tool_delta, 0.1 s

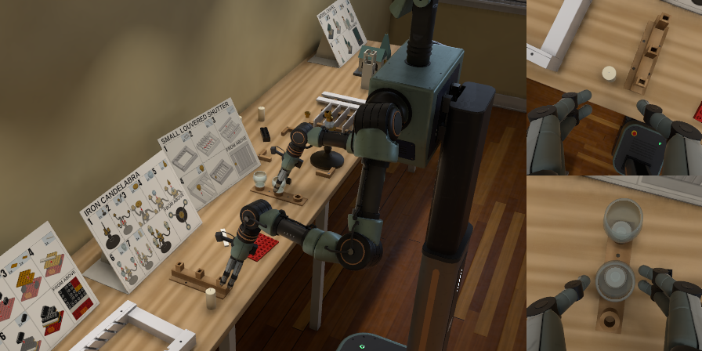R 65 1364 2083, -33 94 10, 29 0 96, 67, tips 0 -43 146, 12 42 147, -12 42 146. L -95 1297 1490, -34 94 2, 17 4 99, 63, tips 0 41 145, 12 -39 147, -12 -39 146. Base. Camera 1424, 0 54 84, 100 0 0

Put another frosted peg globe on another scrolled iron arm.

R500500500500500500491t500505500i500495500m500495500 L500500500t500500500i500501500m500500500 B500500500
